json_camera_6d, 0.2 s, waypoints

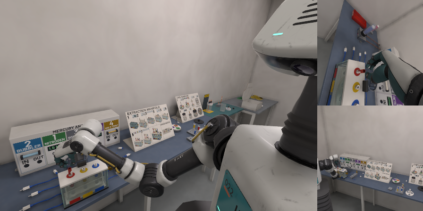R -398 258 644, -17 80 57, -97 -4 -23, 12, tips 15 33 124, 25 59 125, 6 61 125, -10 42 61, -21 39 56. Base. Camera 685, 7 -94 -33
{"arm": {"position": [-0.398, 0.258, 0.644], "rotation": [0.156, 0.595, -0.788, -0.973, -0.044, -0.226], "gripper": 0.012, "thumb": [0.015, 0.033, 0.124], "index": [0.025, 0.059, 0.125], "middle": [0.006, 0.061, 0.125], "ring": [-0.010, 0.042, 0.061], "little": [-0.021, 0.039, 0.056]}, "base": [0.000, 0.000, 0.000]}

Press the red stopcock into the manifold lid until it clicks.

{"arm": {"position": [-0.397, 0.261, 0.646], "rotation": [0.284, 0.614, -0.736, -0.939, 0.022, -0.344], "gripper": 0.024, "thumb": [0.015, 0.027, 0.124], "index": [0.024, 0.066, 0.125], "middle": [0.006, 0.067, 0.125], "ring": [-0.010, 0.042, 0.063], "little": [-0.020, 0.038, 0.057]}, "base": [0.000, 0.000, 0.000]}
